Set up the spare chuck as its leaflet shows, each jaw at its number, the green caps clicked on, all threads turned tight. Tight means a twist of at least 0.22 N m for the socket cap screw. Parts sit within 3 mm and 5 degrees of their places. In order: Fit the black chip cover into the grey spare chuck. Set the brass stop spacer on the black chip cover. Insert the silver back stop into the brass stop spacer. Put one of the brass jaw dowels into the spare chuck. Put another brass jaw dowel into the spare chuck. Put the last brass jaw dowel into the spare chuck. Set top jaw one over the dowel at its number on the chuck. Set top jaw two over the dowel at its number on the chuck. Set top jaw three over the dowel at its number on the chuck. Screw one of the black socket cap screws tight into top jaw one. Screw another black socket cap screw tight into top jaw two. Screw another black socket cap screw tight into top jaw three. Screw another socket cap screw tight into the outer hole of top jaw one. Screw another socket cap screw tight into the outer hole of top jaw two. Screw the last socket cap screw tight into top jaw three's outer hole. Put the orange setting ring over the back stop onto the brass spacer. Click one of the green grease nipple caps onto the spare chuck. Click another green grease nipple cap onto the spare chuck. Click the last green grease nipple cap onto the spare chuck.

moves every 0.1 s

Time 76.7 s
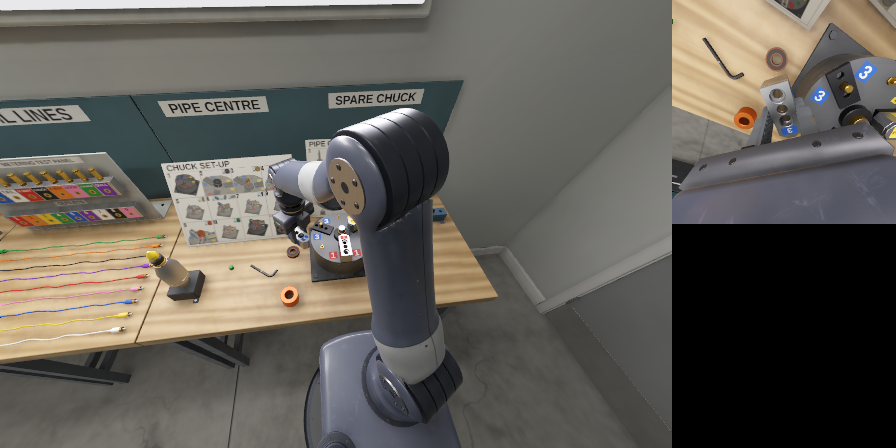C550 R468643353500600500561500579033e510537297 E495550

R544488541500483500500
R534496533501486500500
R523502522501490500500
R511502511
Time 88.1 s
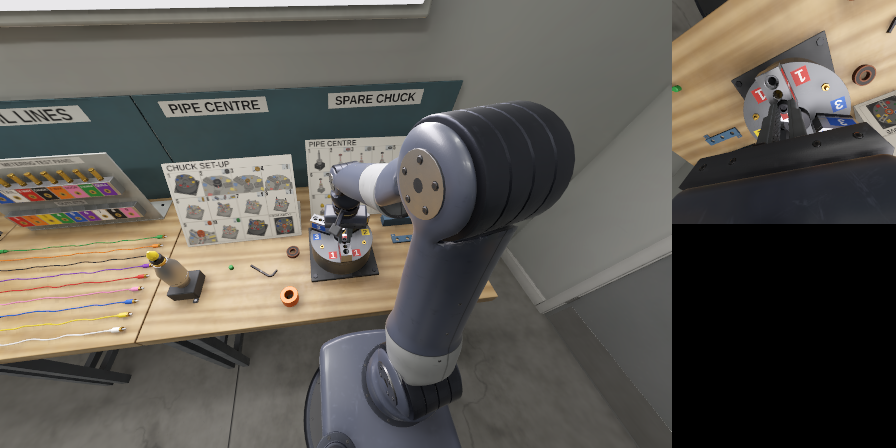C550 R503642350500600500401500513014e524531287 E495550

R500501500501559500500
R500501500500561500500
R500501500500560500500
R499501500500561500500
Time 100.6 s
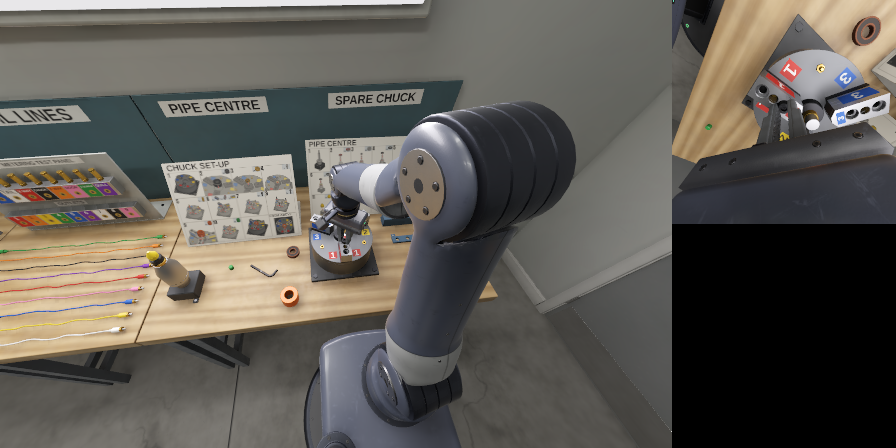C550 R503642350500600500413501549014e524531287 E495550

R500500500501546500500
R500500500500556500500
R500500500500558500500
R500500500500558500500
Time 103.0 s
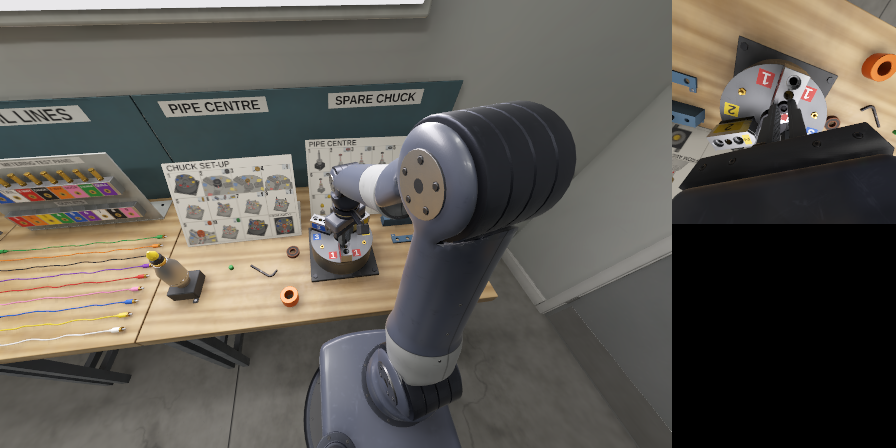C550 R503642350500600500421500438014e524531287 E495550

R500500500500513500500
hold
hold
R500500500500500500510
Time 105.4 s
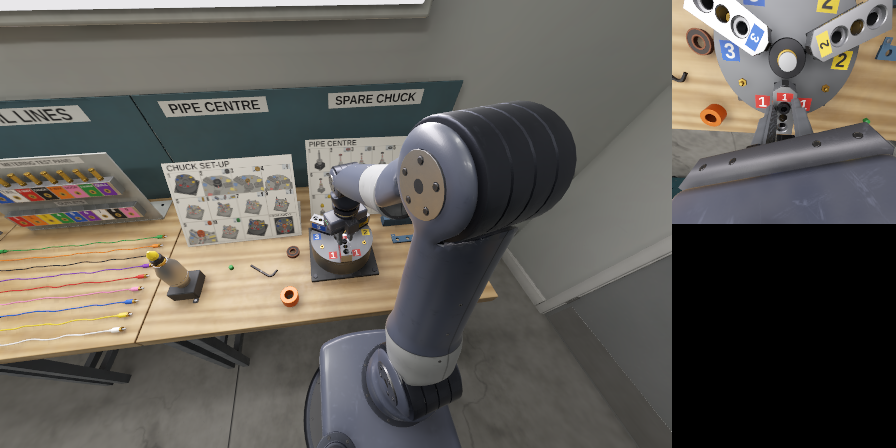C550 R503642350500600500583500556024e525531286 E495550

R500499500500442501500
R501499500500443500500
R501500500500443500500
R500500499500442500500
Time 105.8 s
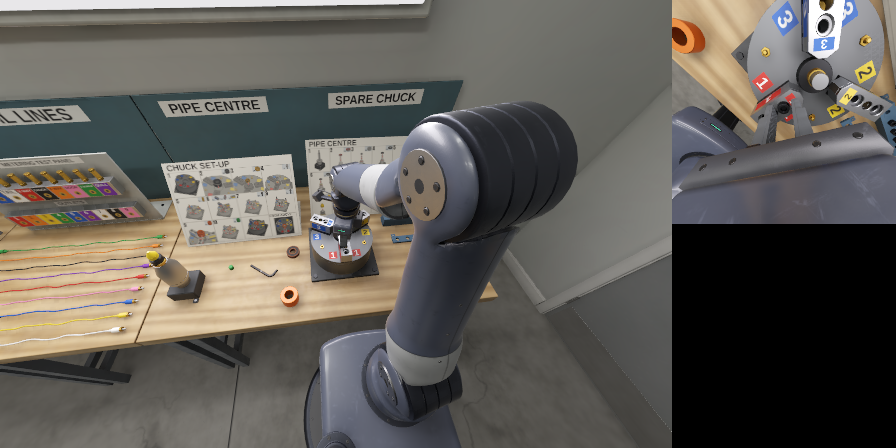C550 R503642350500600500510500599024e525531286 E495550

R500500500500441500500
R501500499500441500500
R501499499500443500500
R501499500500445501476
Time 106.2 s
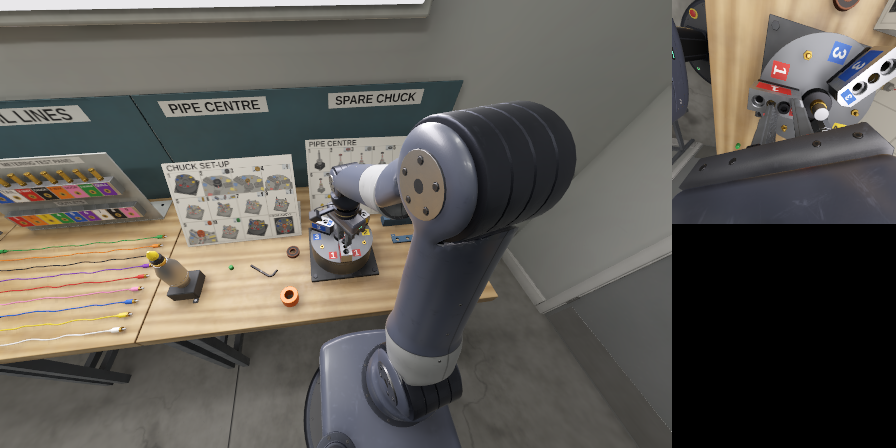C550 R503642349500600500430500572024e525531286 E495550

R501500500500466501500
R501500500500488500500
hold
R500499500500504500500
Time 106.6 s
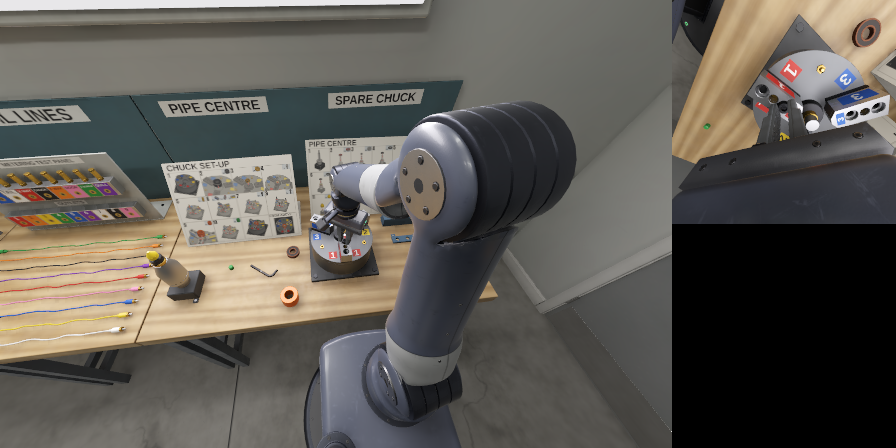C550 R503642350500600500412500547014e525531287 E495550

R500500500500525500500
R500500500500547500500
R500500500500557500500
R500500500500559500500
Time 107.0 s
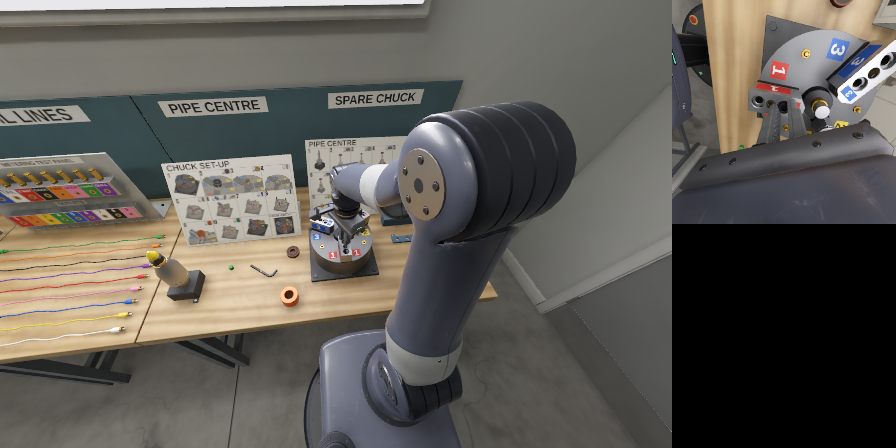C550 R503642350500600500442500582014e525531287 E495550

R500500500500558499500
R500500500500558499500
R500500500500558500500
R500500500500559500500
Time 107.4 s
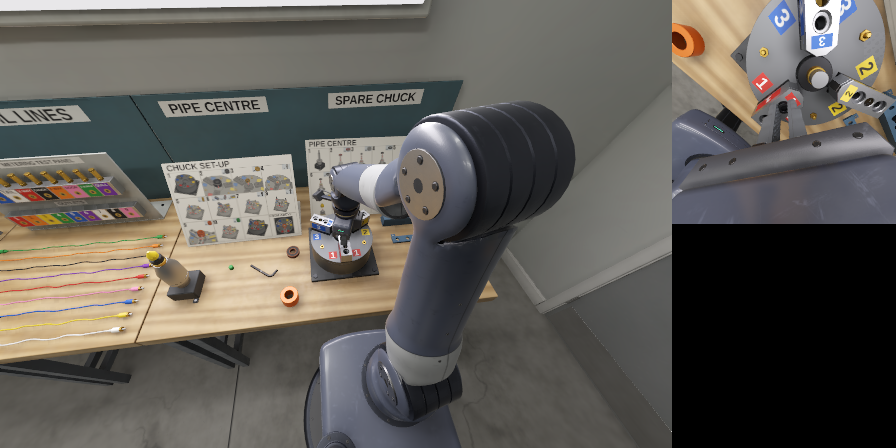C550 R503642350500600500536500593014e524531287 E495550

R500500500501558500500
R500500500501558500500
R500500500500558500500
R500500500500558500500
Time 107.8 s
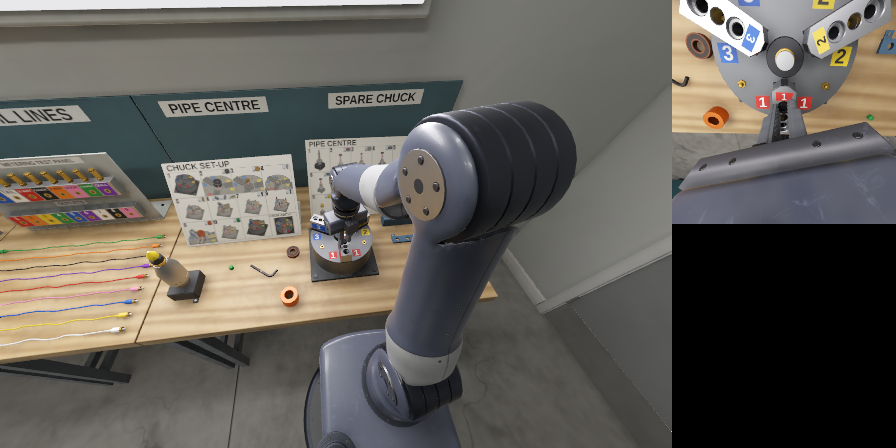C550 R503642349500600500595500532014e525531287 E495550

R500500500500558500500
R500500500500558500500
R500500500500558500500
R500500500500558500500
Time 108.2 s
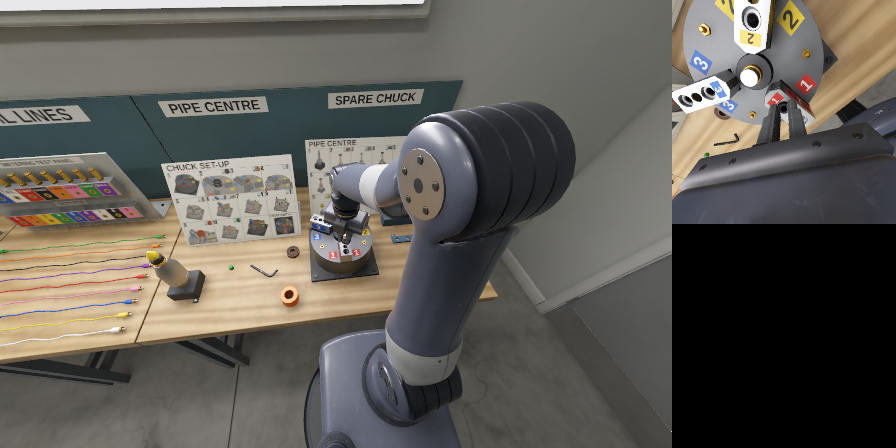C550 R503642349500600500586500448014e525531287 E495550

R500500500500558499500
R500500500500559499500
R500500500500559500500
R501500500500557500500
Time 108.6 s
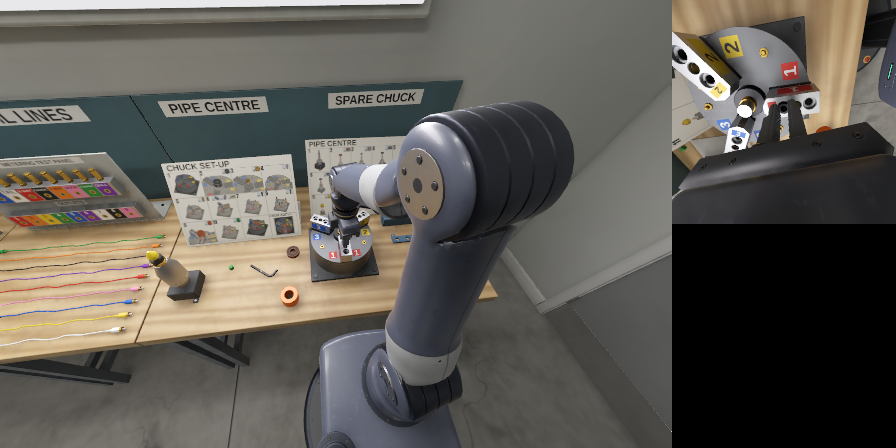C550 R503642350500600500515500401014e524531287 E495550

R501500500500558500500
R501500500500557500500
R500500500500558499500
R500500500500555499500
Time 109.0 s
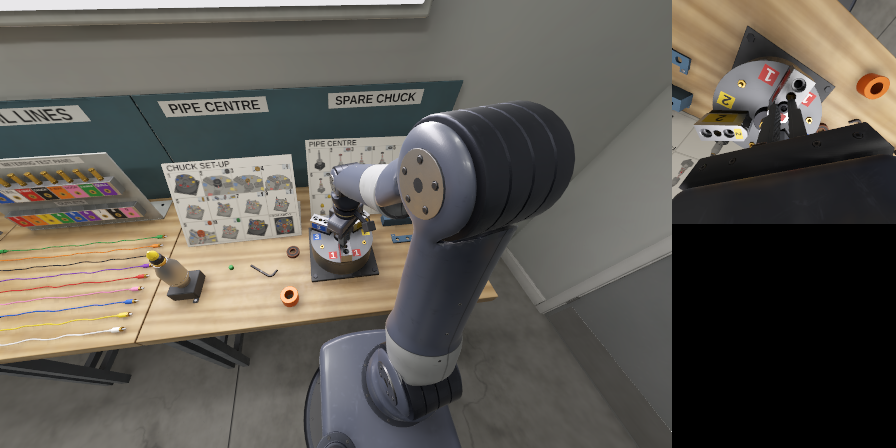C550 R503642350500600500434500425014e524531287 E495550

R500500500500533500500
R500500500501513500500
hold
hold
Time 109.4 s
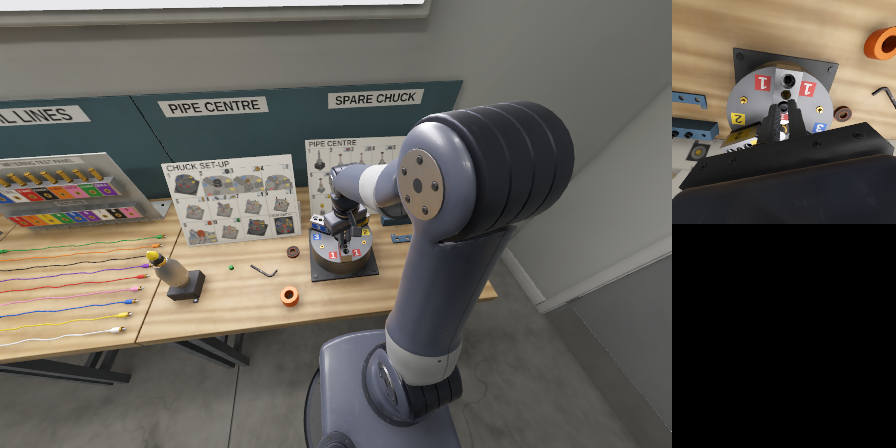C550 R503642350500600500415500448014e524531287 E495550

R500499500500500500510
hold
hold
R501500499
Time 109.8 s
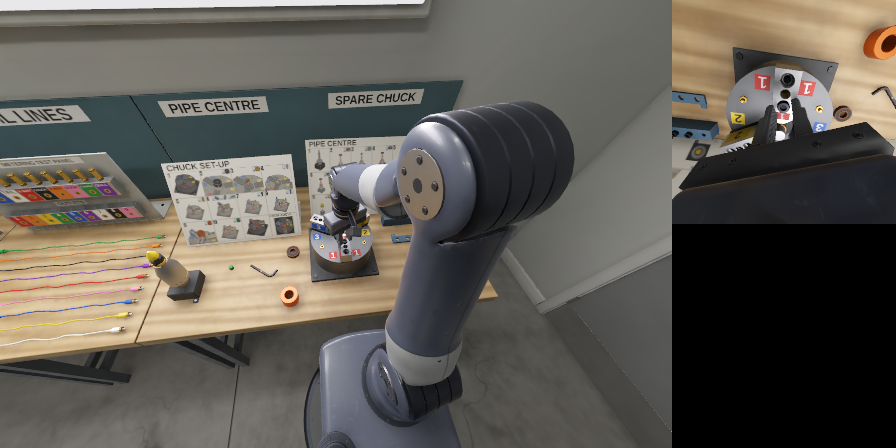C550 R503642350500600500415500448024e524531287 E495550

R501500499500496501500
R501500499500476501500
R501499500500456500500
R501499500500446500500
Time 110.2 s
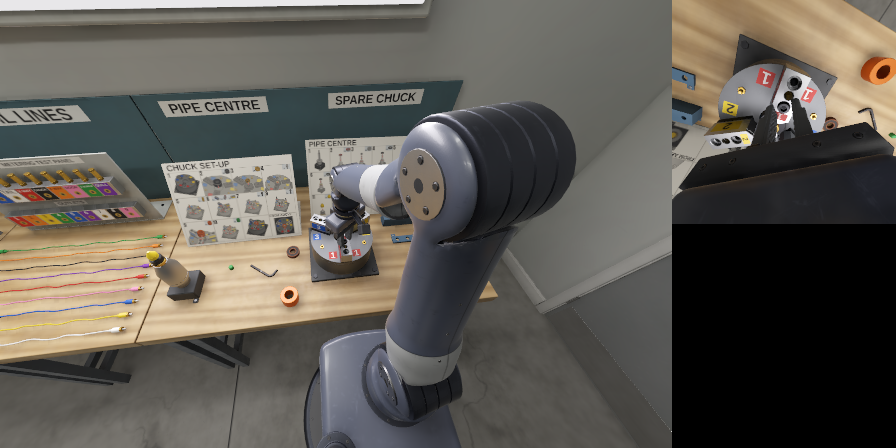C550 R503642350500600500437500422024e525531287 E495550

R501499500500445500500
R501499499500444500500
R500499499500444501500
R500500499500443501500
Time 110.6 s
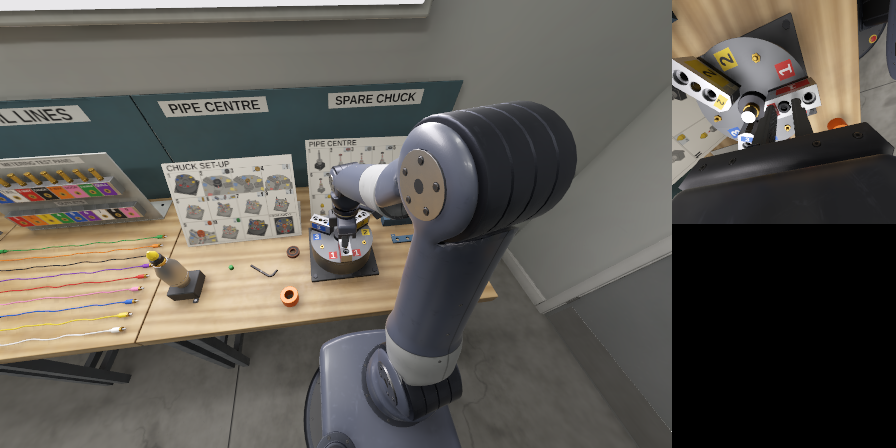C550 R503642350500600500516500401024e525531286 E495550

R501500500500445500500
R501499500500444500500
R501499500500445500500
R501500499500445500500
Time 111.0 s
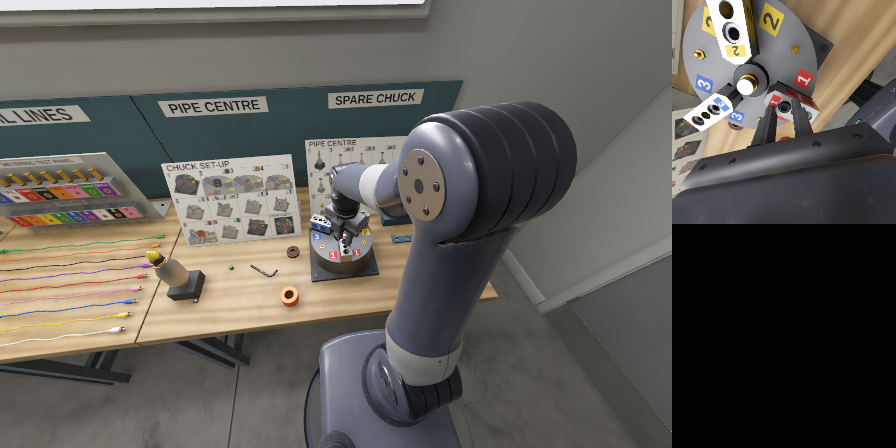C550 R503642350500600500584500445024e525531286 E495550

R501500499500444500500
R500500500500443500500
R500499500500443500500
R501499500499444500500
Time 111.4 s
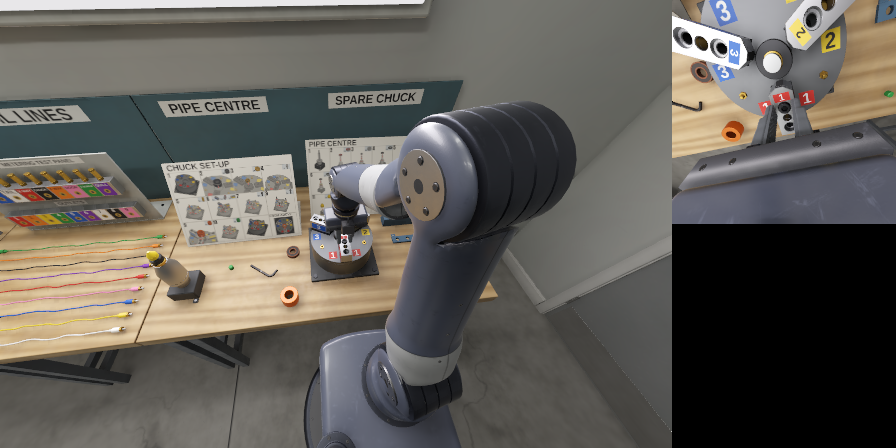C550 R503642350500600500597500526024e525531286 E495550

R501500499499444501500
R501500499500444501500
R501500500500445500500
R501500500500445500500
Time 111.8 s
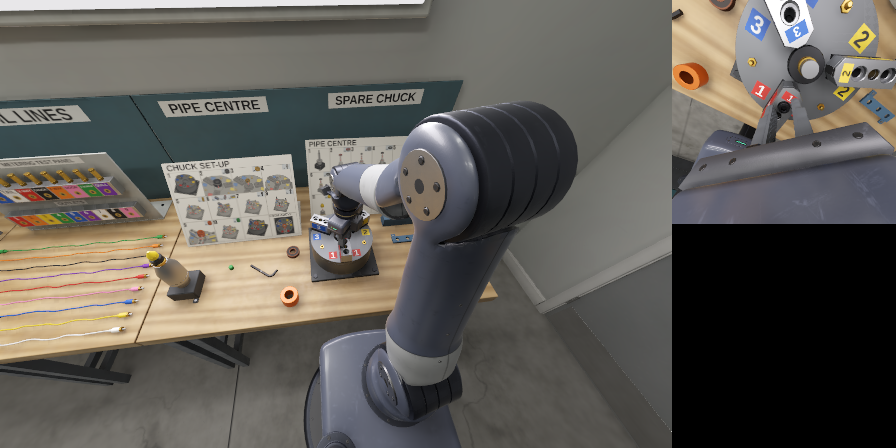C550 R503642350500600500546500589024e525531287 E495550

R500500500500448500476
R501500499500468500500
hold
hold
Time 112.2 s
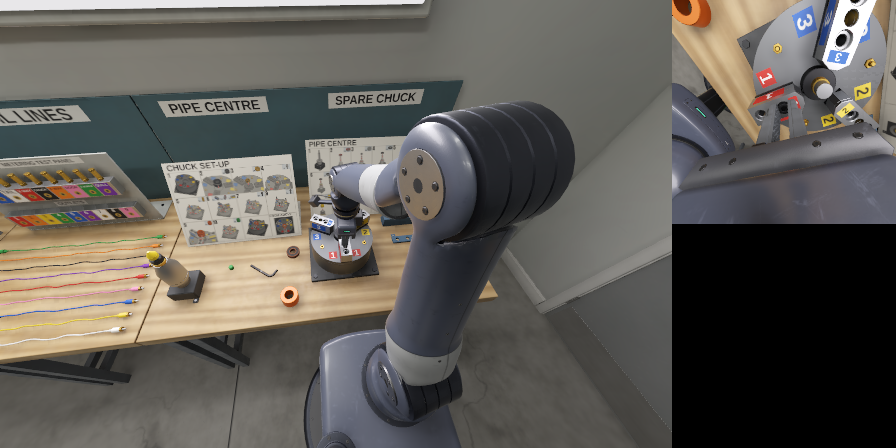C550 R503642350500600500497500600014e525531287 E495550

R501499500500504500500
R501500500500523500500
R501500500500544500500
R501500500500554500500
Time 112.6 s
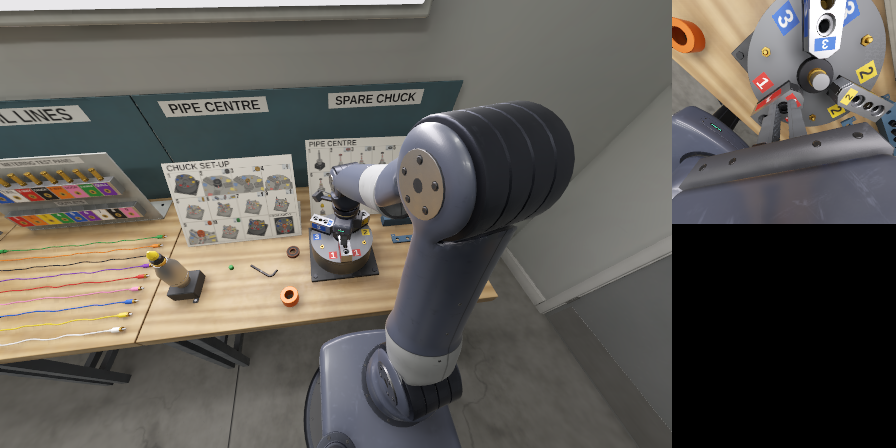C550 R503642350500600500531500595014e525531287 E495550

R501500500500555500500
R501500500500555500500
R501499500500556499500
R501499500500555499500
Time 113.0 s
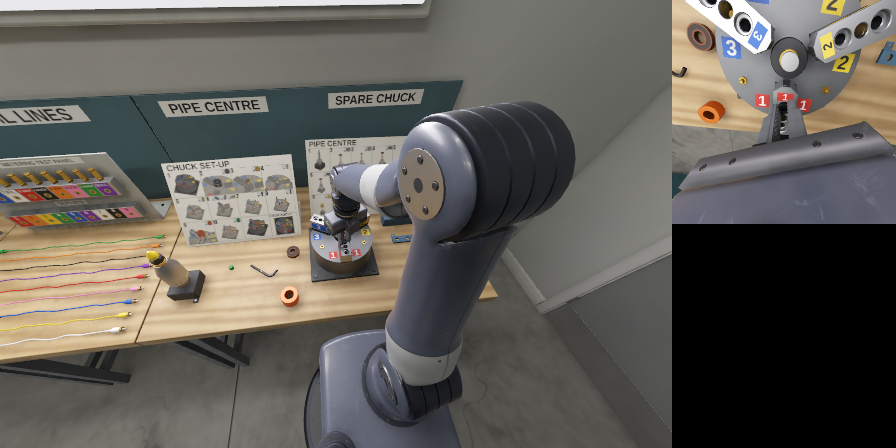C550 R503642350500600500591500542014e525531287 E495550

R500499500500556499500
R500499499501556500500
R500500499501555500500
R500500500500557500500
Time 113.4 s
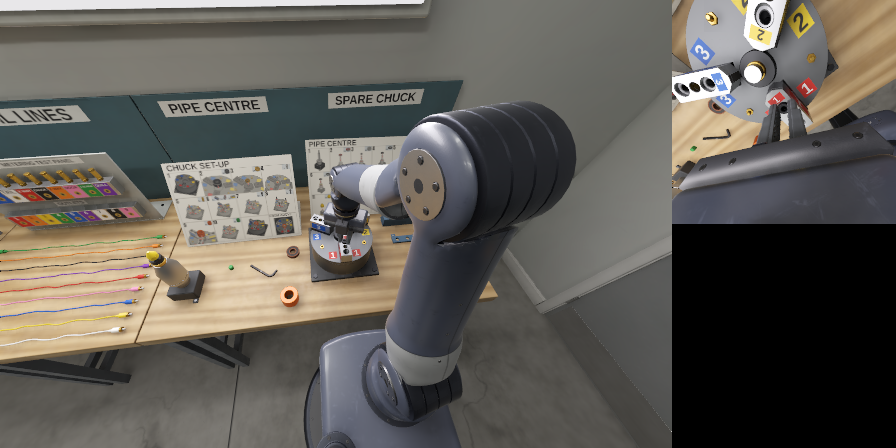C550 R503642350500600500592500460014e524531287 E495550

R500500500500556500500
R500500500500557500500
R500500500500556500500
R500499500500555500500
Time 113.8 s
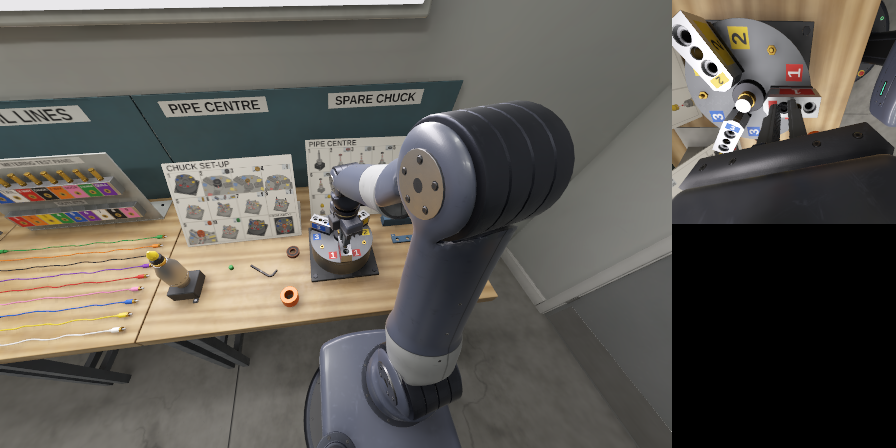C550 R503642350500600500532500405014e524531287 E495550

R500499500500556500500
R500499500500556500500
R500499500500557500500
R500499500500556500500
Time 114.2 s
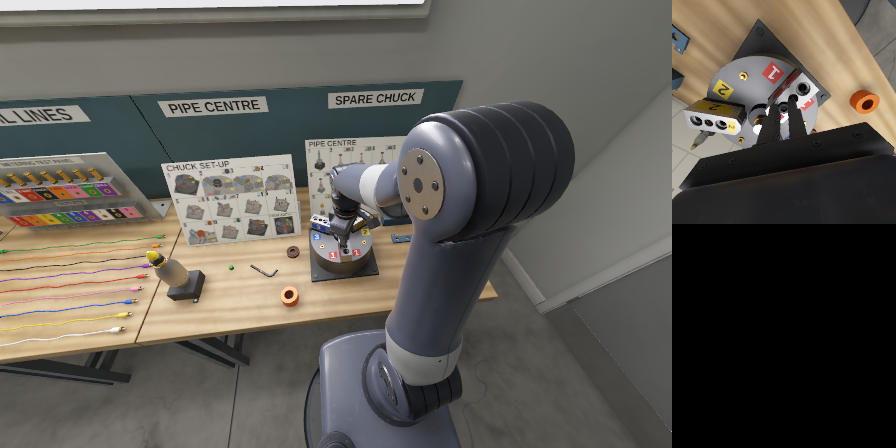C550 R503642350500600500450499413015e525531287 E495550

R501500500500552499500
R501500499500533499500
hold
R501500500500502500500
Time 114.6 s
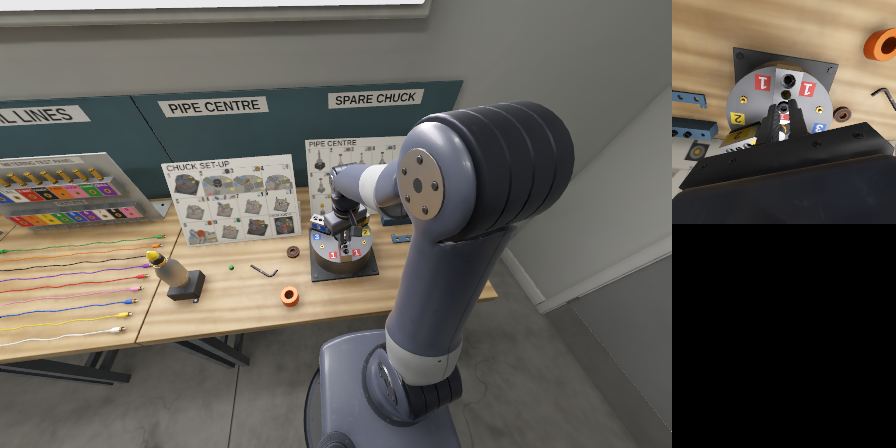C550 R503642350500600500415500447015e524531287 E495550

hold
hold
hold
R500500500500500500510
R500500500500500500509
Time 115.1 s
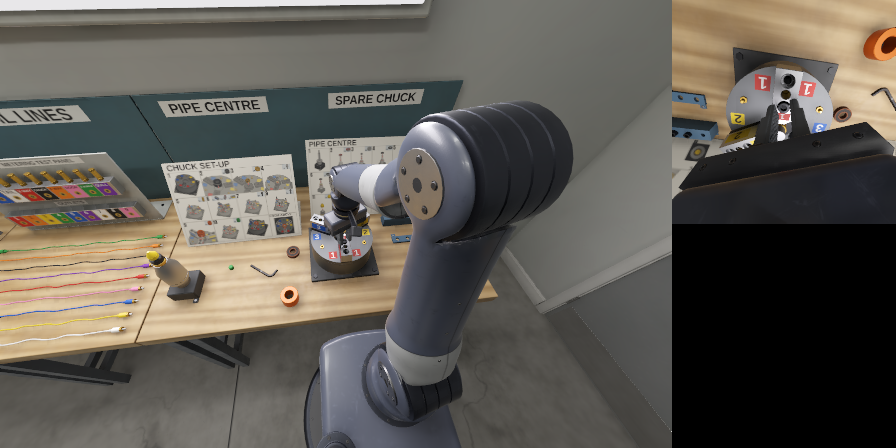C550 R503642350500600500415500447019e524531287 E495550

hold
R501499499
R502496500
R504489502
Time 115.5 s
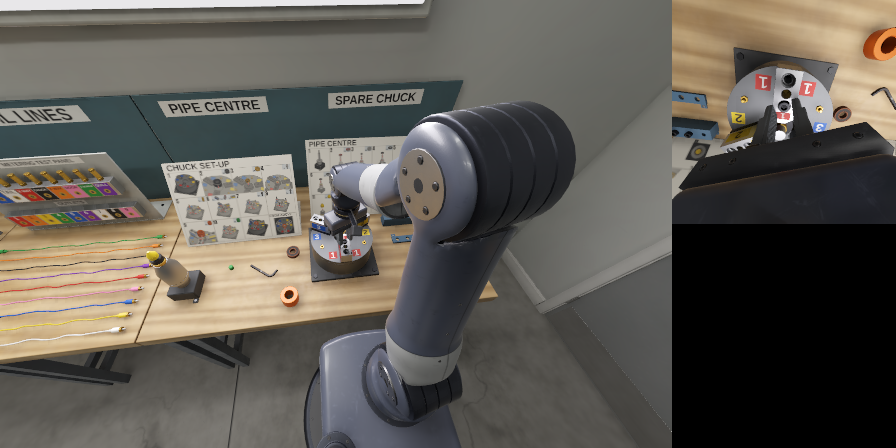C550 R504641350500600500415500447024e525531287 E495550

R513486509500495501504
R526488519500484501500
R538494528500474500500
R546500535501466500500
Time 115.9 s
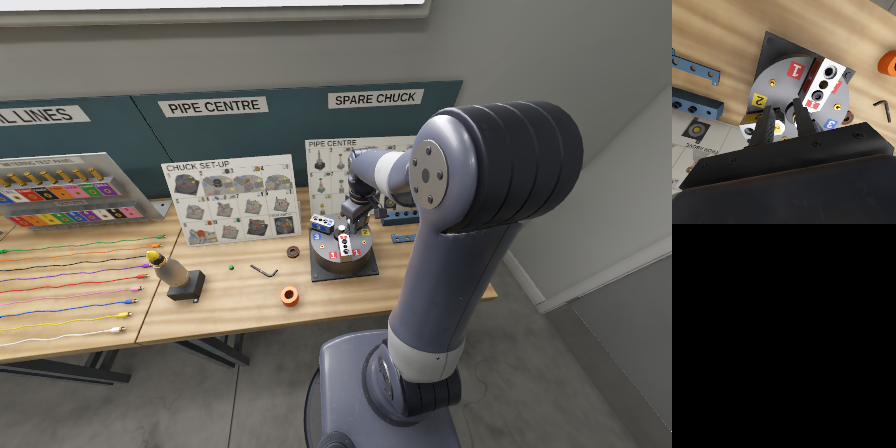C550 R516638359500600500433500426028e527531289 E495550

R547506539500462500500
R548511541500460500500
R546517540501460500500
R545522540501460500500
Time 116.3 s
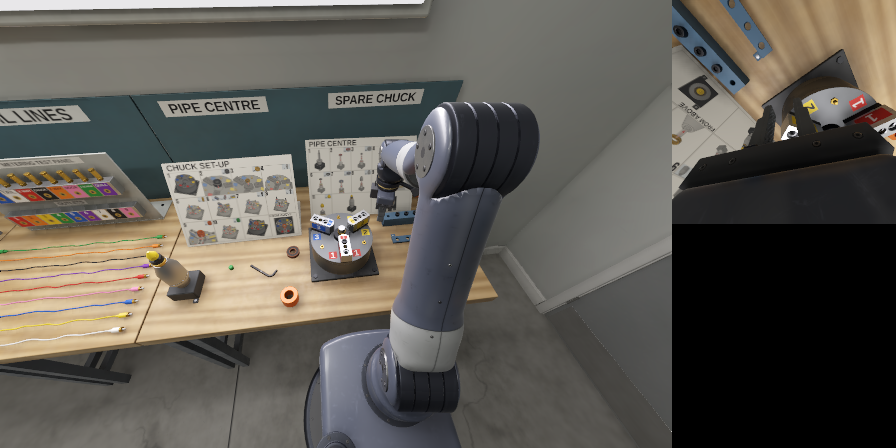C550 R536643377499600500486500401028e533537304 E495550

R542526540501460500500
R540530540500460500500
R536532536501462499500
R529532531501466499500
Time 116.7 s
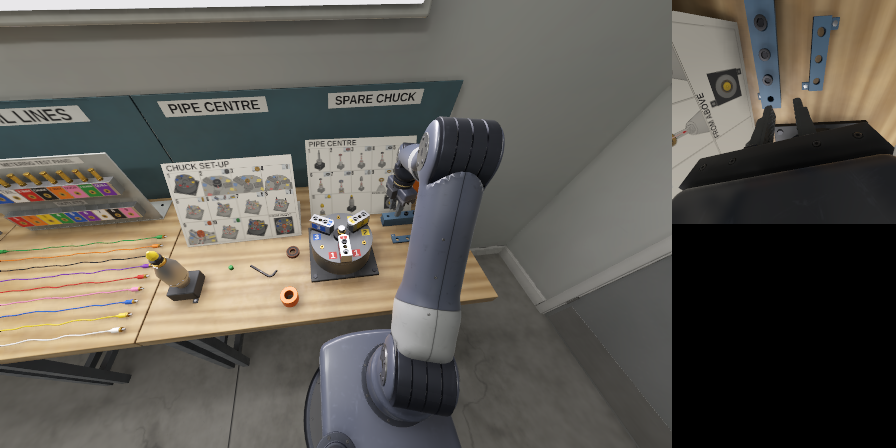C550 R553656393500600500542500409028e541549321 E495550

R521529523501473500500
R511523512501485500500
R503515504501493500500
R500507500
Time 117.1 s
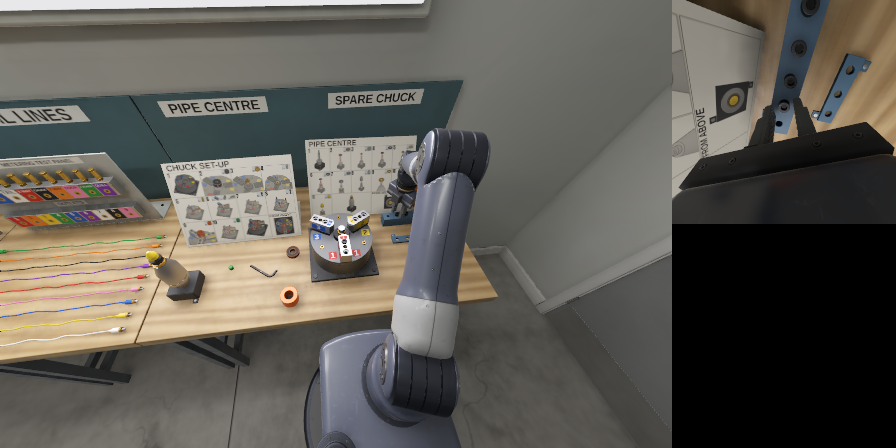C550 R557665398500600500560500420028e544558330 E495550

R500503499500500500472
hold
hold
hold
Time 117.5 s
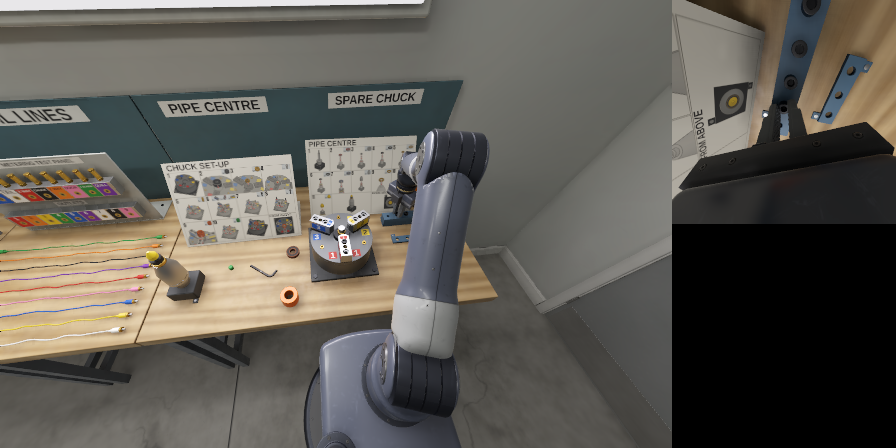C550 R557666398500600500559500420014e545558330 E495550

hold
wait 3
R500489499
R500479499500498500500
R499470499500491500500
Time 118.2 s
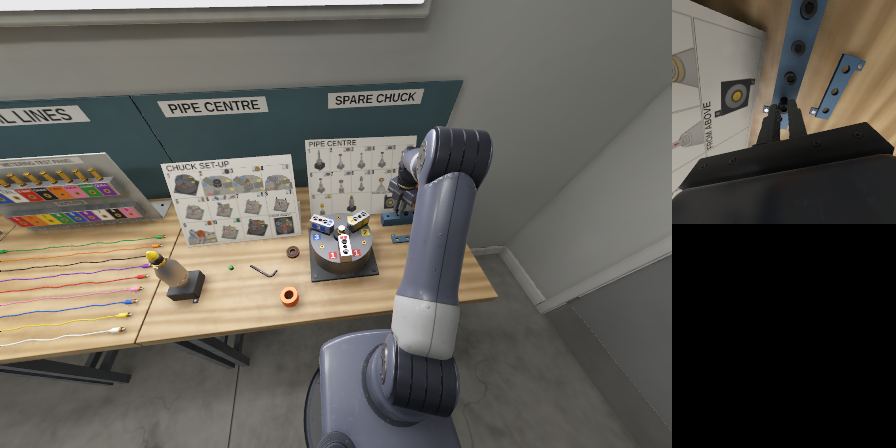C550 R557660398500600500562500421014e544556328 E495550

R498468498500481500500
R494470495500466500500
R489474492500453500500
R485477489500447500500
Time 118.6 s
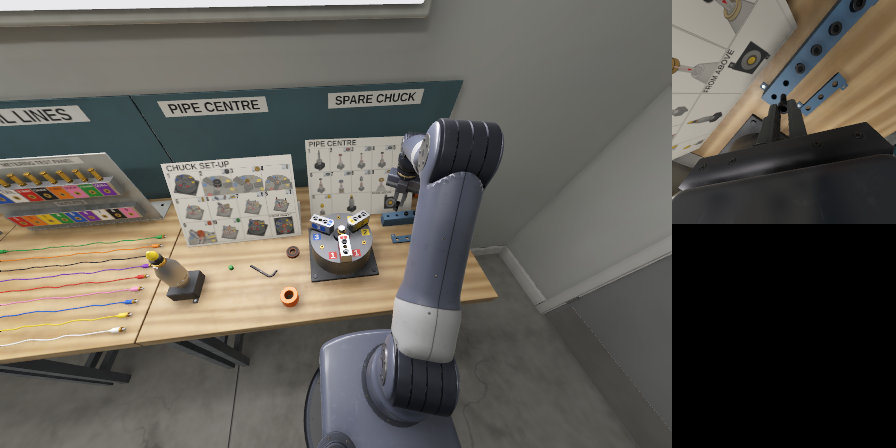C550 R553648396500600500594500466014e542550323 E495550

R484479488500447501500
R483481488500447501500
R482483488500448500500
R480483487500447500500
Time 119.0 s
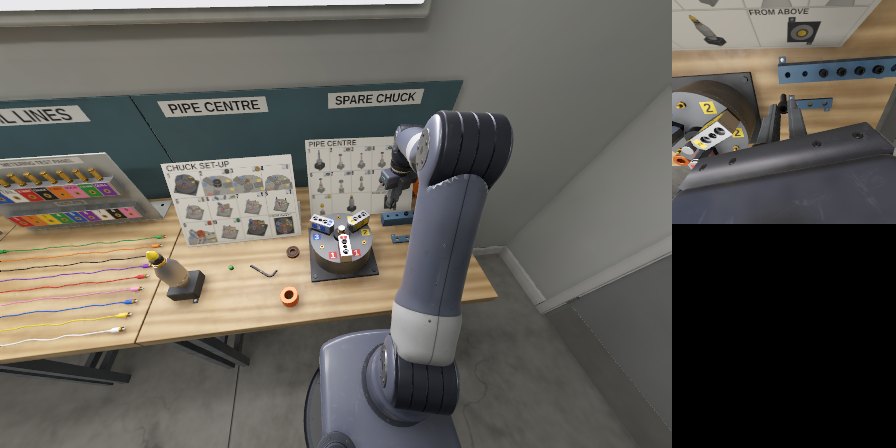C550 R546640391500600500590500543014e538545316 E495550

R479484486500446500500
R479485486500446501500
R480487487500448501500
R479488487500448500500
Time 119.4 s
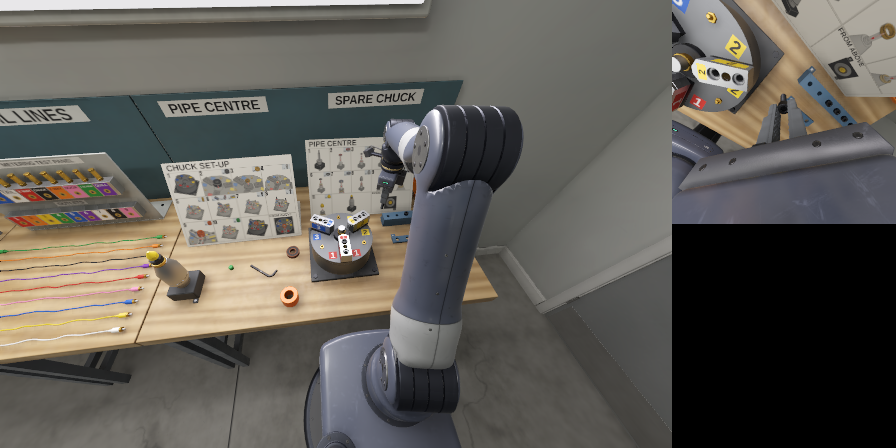C550 R536634385500600500531500595014e534540309 E495550

R478489486500447500500
R478489486500447501500
R477491487500447501500
R477492487500447500500
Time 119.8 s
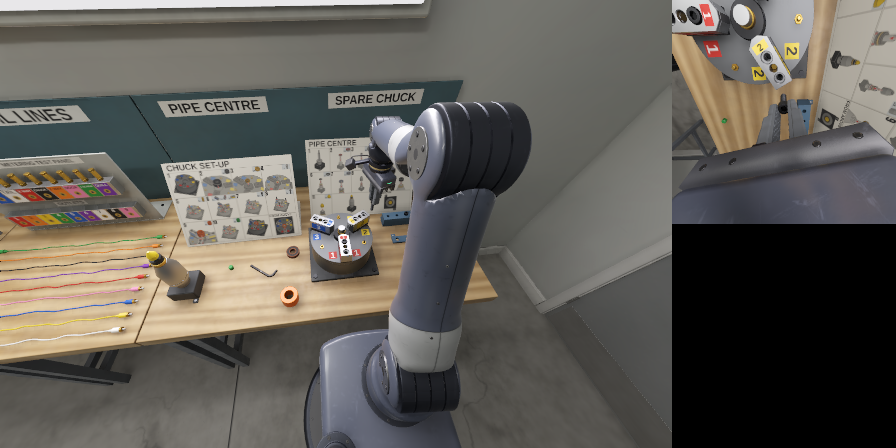C550 R526630380500600500453500588014e531537303 E495550

R476494486500447500500
R476496486500447501500
R477499487500448501500
R481502489500454501500
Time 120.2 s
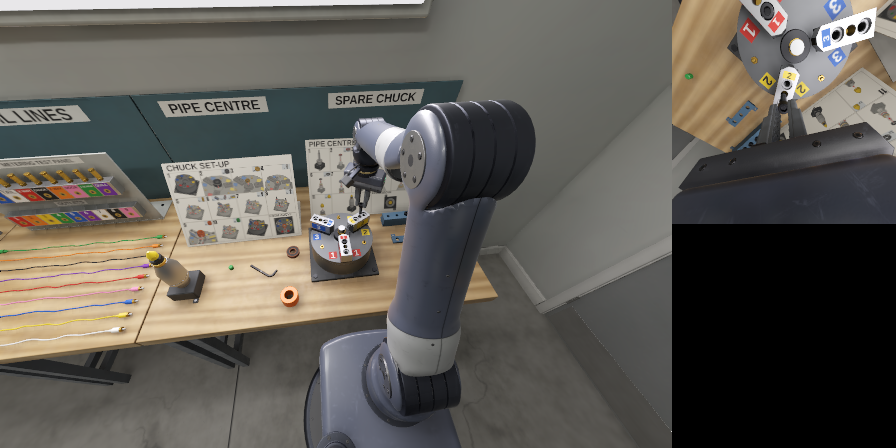C550 R516629374500600500404500530014e528535298 E495550

R487506492500463500500
R493505496500479500500
hold
R500500499500499501500
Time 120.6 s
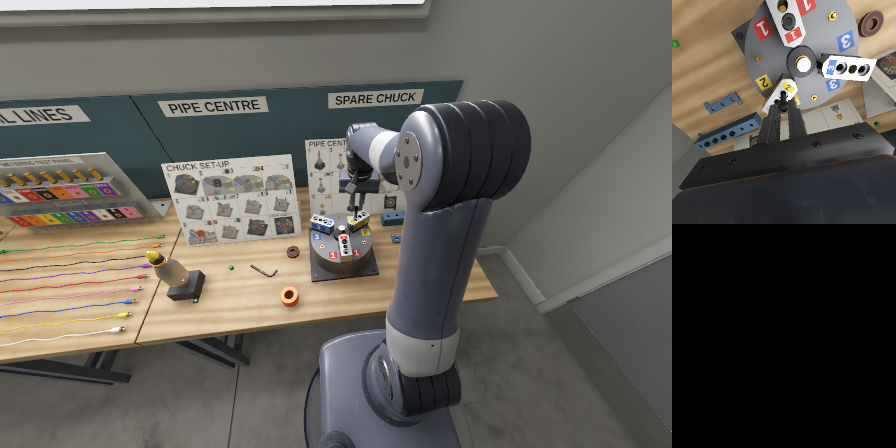C550 R513631373500600500400500504014e526535298 E495550

hold
hold
R502501500
R502504500
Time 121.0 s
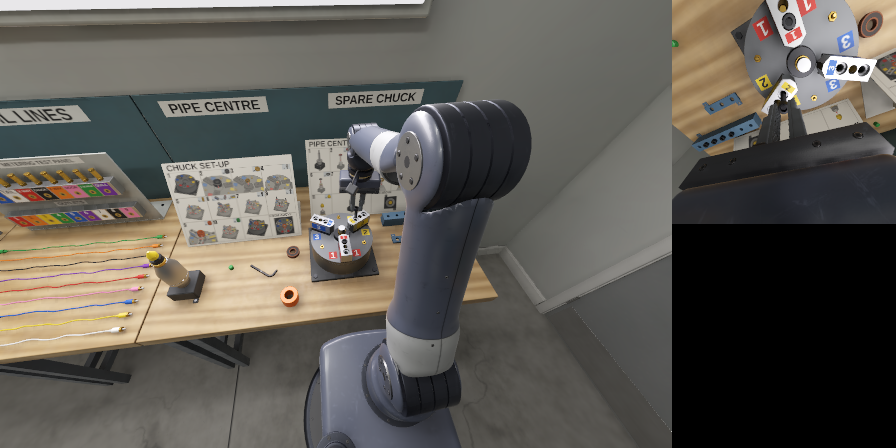C550 R513631373499600500400499503014e526535298 E495550

R501504500
R500503499
R500506499500500499500
R501510499
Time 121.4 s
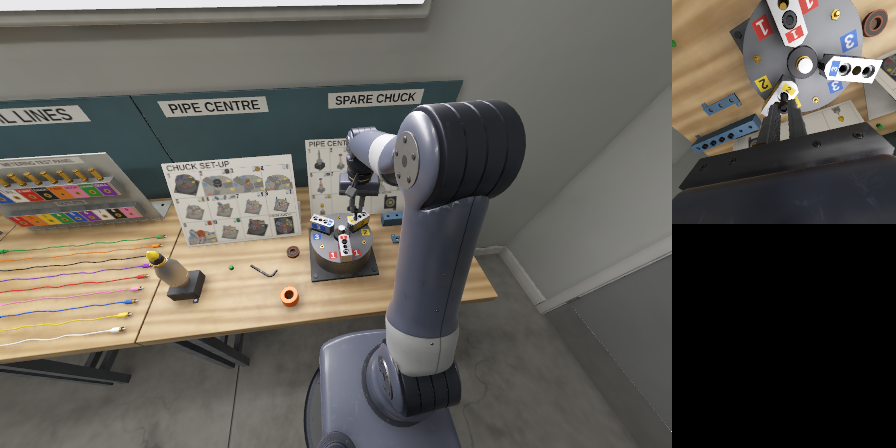C550 R513634373500600500400500503014e526535299 E495550

R501517500
R501521500
R500517499
R500509499
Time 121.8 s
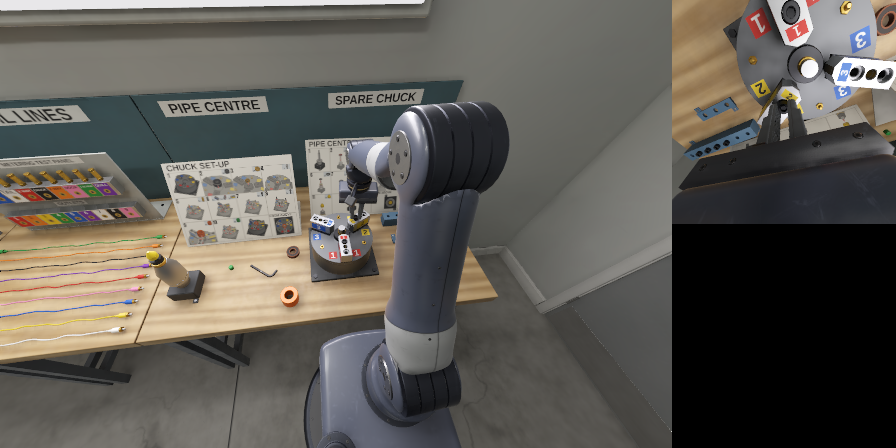C550 R513642373500600500400500503014e525537303 E495550

hold
hold
R500501499500525500500
R500501499500550500500
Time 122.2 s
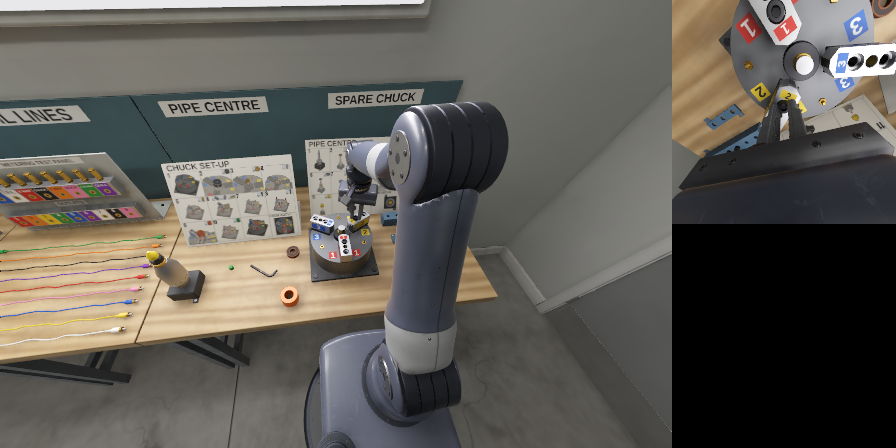C550 R513642373500600500404500528014e525537303 E495550

R500501499500559500500
R500501499500560500500
R499501499500561500500
R499501500500561500500
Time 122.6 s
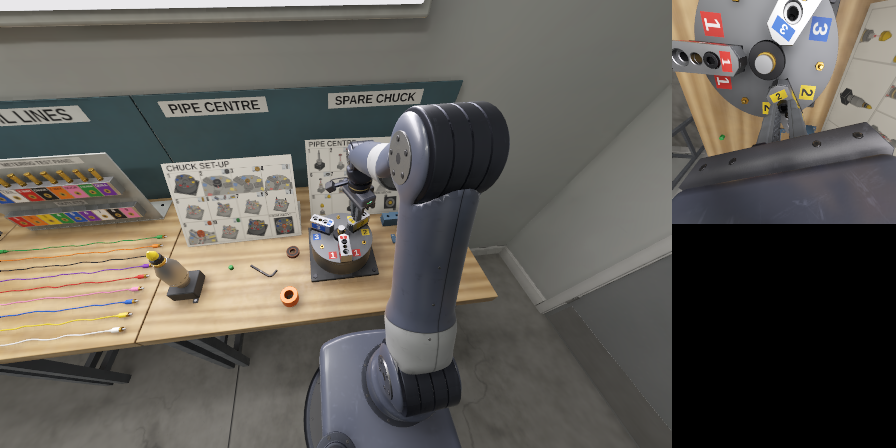C550 R513642373500600500462500593014e525537303 E495550

R499501500500560500500
R499501500500560500500
R499501501500561500500
R498501501500561500500
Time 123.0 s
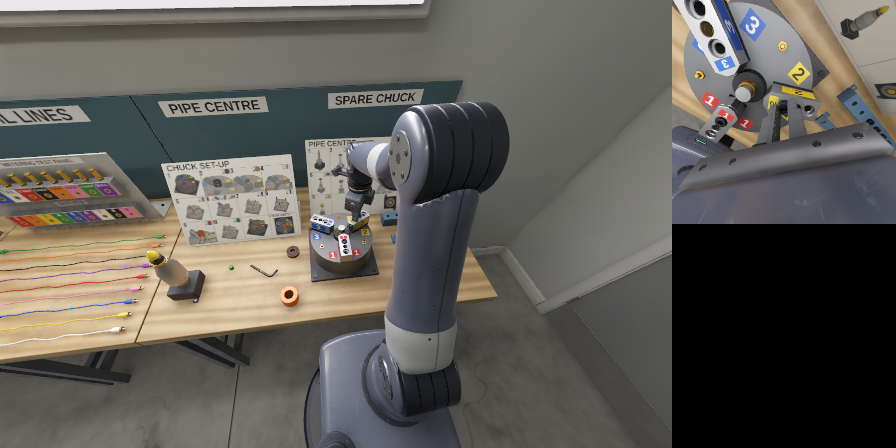C550 R514642373500600499549501587014e525537303 E495550

R499501502501560500500
R499501502501560500500
R499501502501560500500
R499501502501560500500
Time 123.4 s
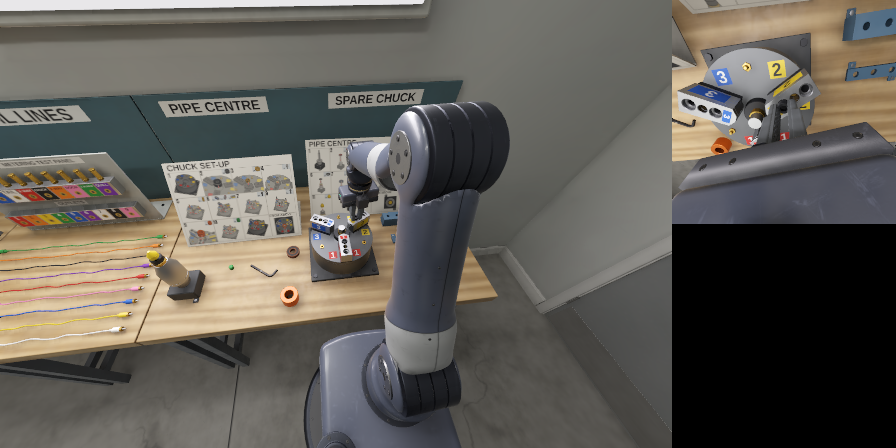C550 R513642372500600499599500517014e525537303 E495550

R500501503501561500500
R500501503501561500500
R501500503501561499500
R501500503500561499500
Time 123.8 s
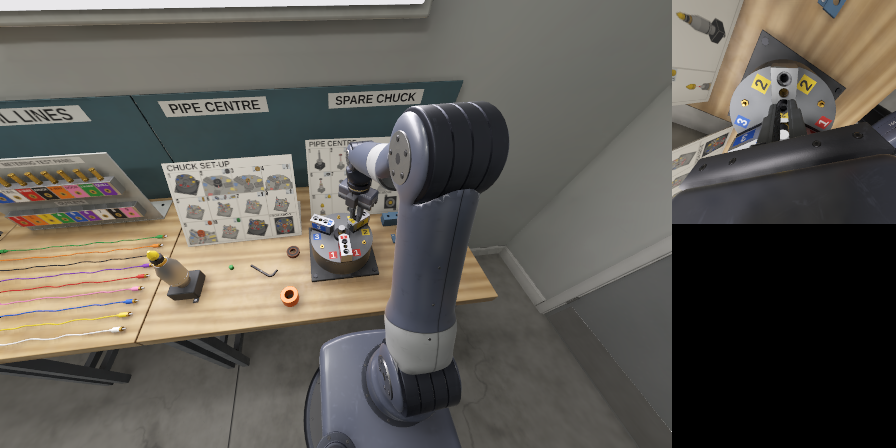C550 R513642372500600499574499433014e526537303 E495550

R501500502501561500500
R502500502501561499500
R502500502501560499500
R502500501501561499500
